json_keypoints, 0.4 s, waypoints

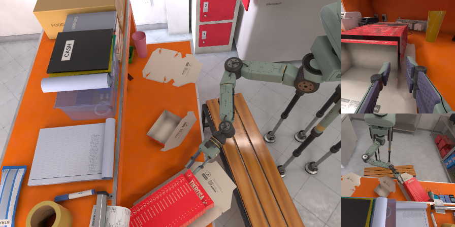R 816 357 81, 72 64 -27, 66 -75 -3, 31. Camera 862 752 1230, 3 -52 -85, -100 5 -6
{"arm": {"points": [729.4, 280.7, 113.0, 799.5, 376.3, 81.6, 832.8, 338.0, 80.3]}}

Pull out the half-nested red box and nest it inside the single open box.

{"arm": {"points": [738.5, 289.5, 109.3, 818.7, 373.5, 77.6, 831.8, 358.4, 77.0]}}
